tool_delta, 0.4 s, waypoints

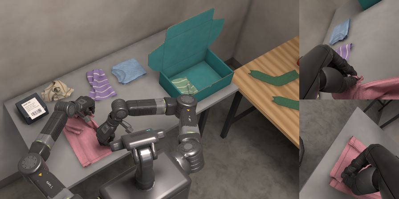R -144 1495 851, 11 99 8, -81 13 -57, 0, tips 14 42 123, 22 48 125, 5 50 125, -13 47 122, -27 49 109. L -243 1464 1009, 9 99 14, -53 17 -83, 0, tips 15 -40 125, 22 -52 126, 2 -50 125, -13 -47 121, -28 -49 109. Base. Camera 1560, 3 80 60, 100 -3 0

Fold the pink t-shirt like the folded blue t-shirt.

R500502499500500500500t508539475i496475485m500486492r500501500 L498502498500501500500t507453470i495530484m503512492r500499500l500500500 B500500500
